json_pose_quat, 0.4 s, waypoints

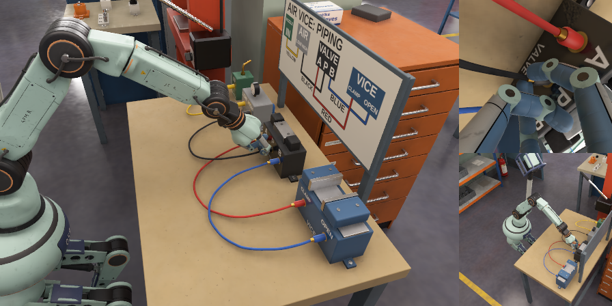R 668 -36 55, 60 2 -80, 80 3 60, 19, tips 0 28 100, 10 -7 139, -9 -9 138. Base. Camera 342 -771 711, 22 73 -64, 96 -28 1
{"arm": {"position": [0.668, -0.036, 0.055], "rotation": [0.219, 0.660, 0.682, 0.226], "gripper": 0.019, "thumb": [0.000, 0.028, 0.100], "index": [0.010, -0.007, 0.139], "middle": [-0.009, -0.009, 0.138]}, "base": [0.000, 0.000, 0.000]}

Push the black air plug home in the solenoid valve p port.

{"arm": {"position": [0.654, -0.037, 0.051], "rotation": [0.222, 0.659, 0.681, 0.228], "gripper": 0.000, "thumb": [0.000, 0.028, 0.101], "index": [-0.005, 0.000, 0.134], "middle": [0.007, -0.002, 0.132]}}
